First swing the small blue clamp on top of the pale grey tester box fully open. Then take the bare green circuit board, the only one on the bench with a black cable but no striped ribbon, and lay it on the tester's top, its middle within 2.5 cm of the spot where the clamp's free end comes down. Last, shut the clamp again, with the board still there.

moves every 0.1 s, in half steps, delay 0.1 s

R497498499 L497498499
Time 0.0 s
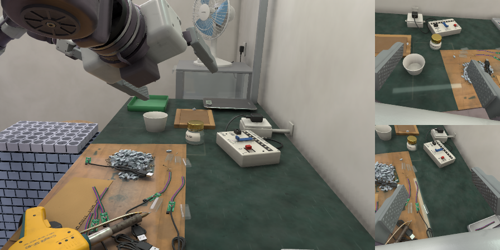C518 R495521365540546579588457481104e431488256 L444528477591538482476510403104e329533499

R509502511501504502500
R530506529502510503500
R547514553506518506500
R555522577508526509492
R548530592509530511500
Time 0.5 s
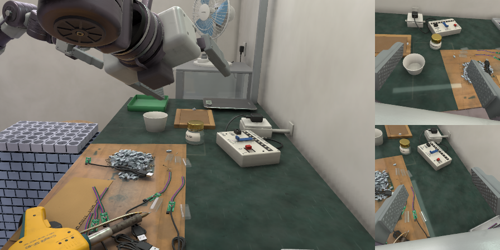C518 R503523372545546577587460472103e440489259 L444528477590538482476510403104e329533499

R538534599509532511483
R529534600508534509500
R525534600509536511476
R523538601509536511500e629584691
R522540599509538511479e606544703
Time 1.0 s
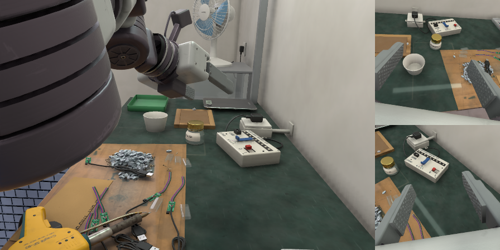C518 R513534399562546564578474443067e482509295 L444528477590539482476510403104e329533499

R524538598509538511500e579500698
R528536593508536509500e551462676
R536540588508534509486e528452657
R540544583508534509500e515456644
R544552581507536512483e498468640
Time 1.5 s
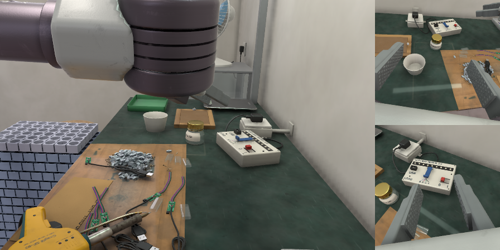C518 R520544421573548549561485422045e493505330 L444529477591538482476510403104e329532499

R544552581509536511500e488468635
R545560571509534511500e484488618
R546562563509532511500e480514600
R541562547508528509500e482532580
R531556528507524507500
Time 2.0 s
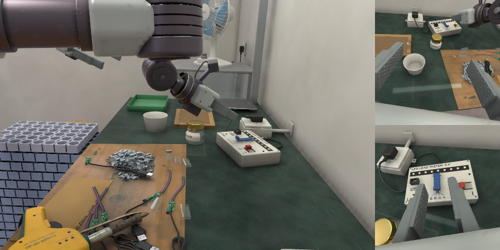C518 R532559440580553530537496407032e491501361 L444528477591538482476510403104e329532499

R521538511505516504500
R510516501
hold
hold
hold
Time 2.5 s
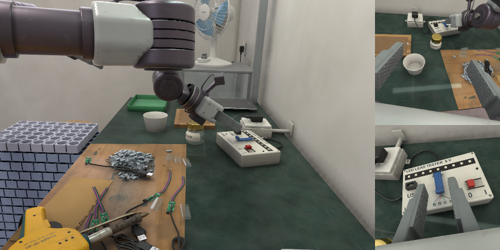C518 R536566443581554524528500404032e489506369 L444528477591538482476510403104e329532499

hold
hold
hold
R498496497
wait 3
R503514501
R508530505500500500495
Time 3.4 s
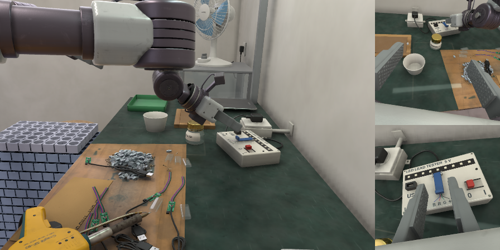C518 R536566443581554524528500404032e489506369 L444528477591538482476510403104e329532499

R512538504
R513532506500500500495
R511522503
R506510501
R502502499
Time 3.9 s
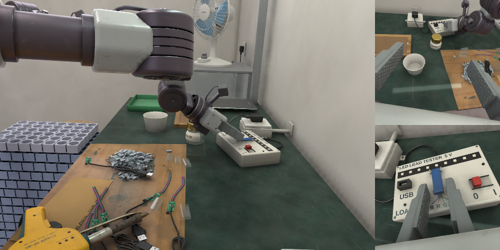C518 R539574445581554523528499404026e488509370 L444528477591538482476510403104e329532499

hold
R499500498
R499500498501500502488
hold
hold
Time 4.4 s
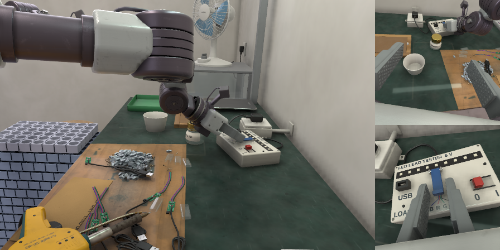C518 R539574445580555524528500404023e488509370 L444528477591538482476510403104e329532499

hold
R499494498
R499488498498500501500
R502480499499500503500
R507472500499500506500
